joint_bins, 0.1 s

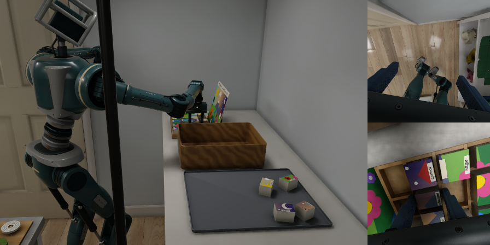R joints 67 36 -63 67 -113 94 161, 574 -283 49, 0 -1 -100, -70 72 -1, 50. L joints 101 65 -91 121 -81 95 -99, 379 263 191, 0 0 -100, 42 -91 0, 110. Torso joints 403. Base. Camera -613 -1199 630, 72 60 -35, 65 -76 1

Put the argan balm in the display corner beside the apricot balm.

132 130 129 131 130 133 129 129 128 128 128 128 128 128 128 255 128 128 128 128
